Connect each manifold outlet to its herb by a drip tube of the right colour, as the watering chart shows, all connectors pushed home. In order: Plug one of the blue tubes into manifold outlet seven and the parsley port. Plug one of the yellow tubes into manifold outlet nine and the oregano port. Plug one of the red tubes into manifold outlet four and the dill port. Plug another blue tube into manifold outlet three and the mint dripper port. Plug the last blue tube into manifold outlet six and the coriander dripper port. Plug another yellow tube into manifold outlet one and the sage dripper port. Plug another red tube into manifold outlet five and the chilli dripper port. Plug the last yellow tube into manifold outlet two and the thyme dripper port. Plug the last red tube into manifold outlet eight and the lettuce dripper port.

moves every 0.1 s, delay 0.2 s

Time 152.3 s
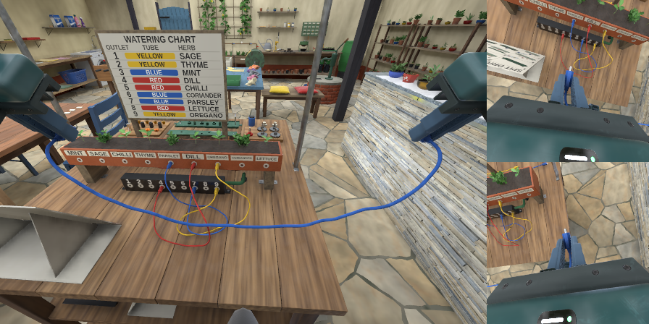C536 R577538315500587550600500500013e635519247 L432538316501586550600500499013e377525253 E500535

B504542495
B503543495
B503543496
B504542496
B504541496
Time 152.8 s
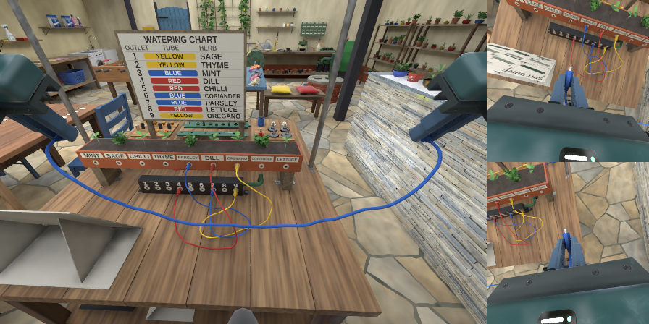C536 R577538315500587550600500500013e635519247 L432538316501586550600500499013e377525253 E500535

B504541495
B503541496
B503541496
B503540496
B503538496
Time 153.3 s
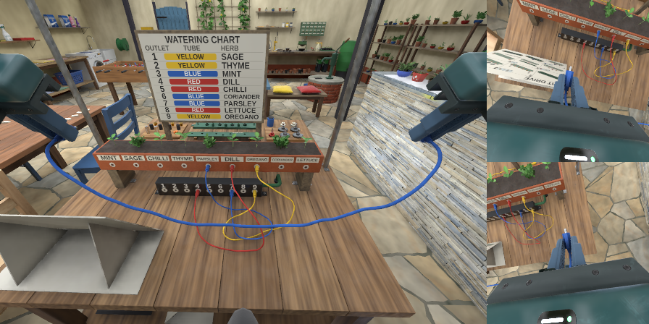C536 R577538315500587550600500500013e635519247 L432538316501586550600500499013e377525253 E500535

B503537496
B503537496
B503537496
B503536496
B503534496
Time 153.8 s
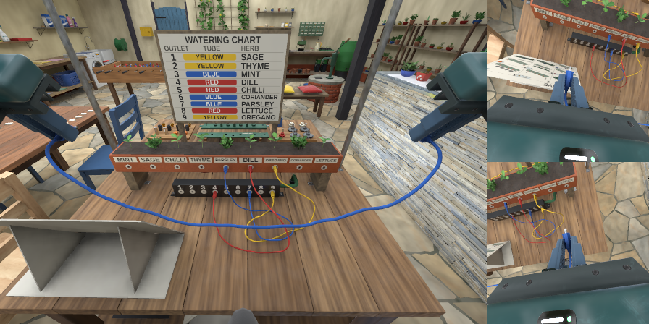C536 R577538315500587550600500500013e634519247 L432538316501586550600500499013e377525253 E500535

B503532497
B503531497
B503531497
B502529497
B502528497
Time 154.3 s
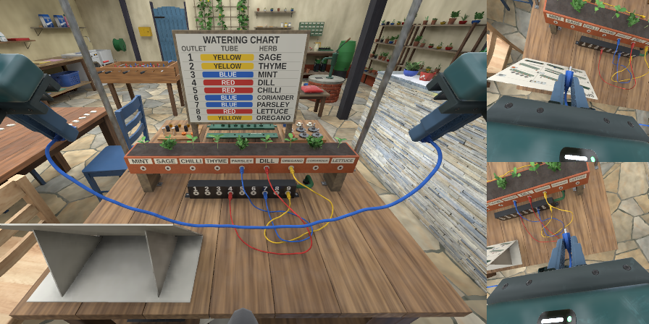C536 R577538315500587550600500500013e634519247 L432538316501586550600500499013e377525253 E500535

B502526497
B502525497
B502523498
B502522498
B502520498
